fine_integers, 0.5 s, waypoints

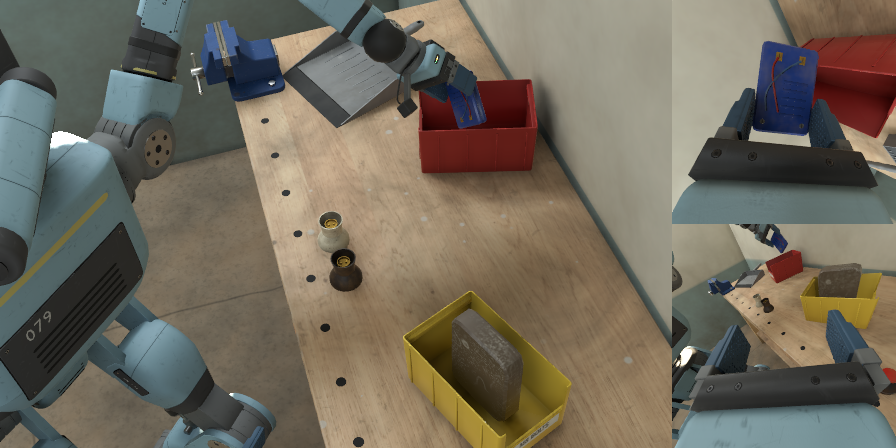R 602 -64 1144, -12 99 -7, 99 11 -10, 94. L 463 707 1133, 63 37 -69, -77 15 -62, 64. Camera 1020 -435 2202, -41 53 -75, 85 51 -10
60239,-6415,114416,-12180,-12484,-10172,9400,46348,70710,113312,-16441,16676,-2497,6446

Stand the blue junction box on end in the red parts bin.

60217,-6421,114438,-12180,-12485,-10174,9400,44995,74129,112282,-11231,20129,19,5457
